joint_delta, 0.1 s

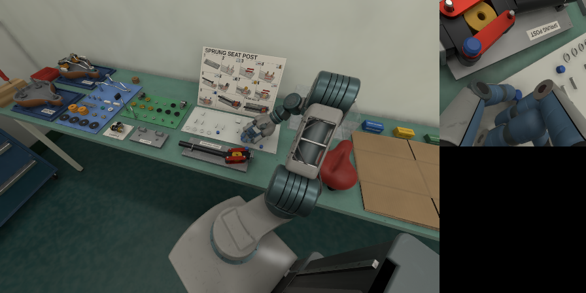R joints 101 -35 39 105 -57 45 8, 340 -330 816, 40 56 -73, 82 -58 0, 9, tips 0 -8 157, -14 0 122, 0 20 159, 23 0 95. Torso joints 497. Camera -3 114 1462, 47 -39 -79, -64 -77 0

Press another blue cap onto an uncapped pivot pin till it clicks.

R501501514500503493488491t500507496i495500492m500488494r500500503
